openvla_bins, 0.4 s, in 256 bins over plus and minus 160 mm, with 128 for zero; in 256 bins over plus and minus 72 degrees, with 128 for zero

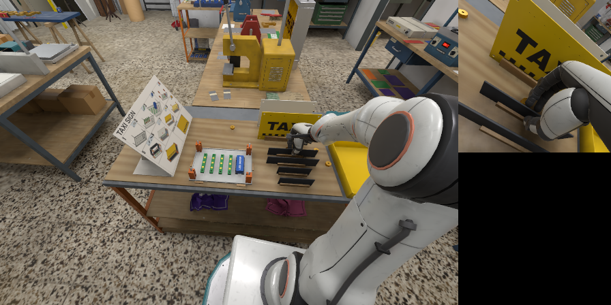R 310 -16 848, 0 63 78, 7 -77 63, 18, tips 21 47 176, 34 86 178, 9 86 178, -14 57 94, -31 56 85. Base. Head 11 51. Camera 708, 0 -63 -78

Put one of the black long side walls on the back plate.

128 128 128 128 128 128 18 128 132 128 128 125 128 128 125 128 128 128 128 128 128 128 128 128 128 128 128
